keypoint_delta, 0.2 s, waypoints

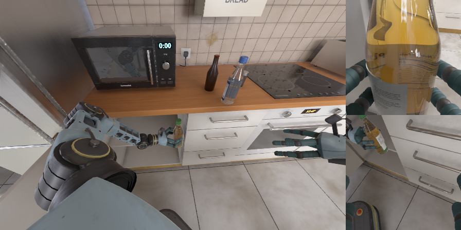R 404 358 240, -54 63 55, 81 21 55, 112, tips 19 -66 131, 19 66 131, -19 66 131, -19 -66 131. L 31 599 441, 93 21 31, 32 -1 -95, 57, tips 18 36 130, 19 -37 131, -19 -37 131, -19 36 131. Head 40 43. Camera 1241, 0 68 73, 100 0 0

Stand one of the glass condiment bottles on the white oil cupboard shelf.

R500500499500500501500500501 L488511507494503528497502498t500477495i500534490m500535490r500468491
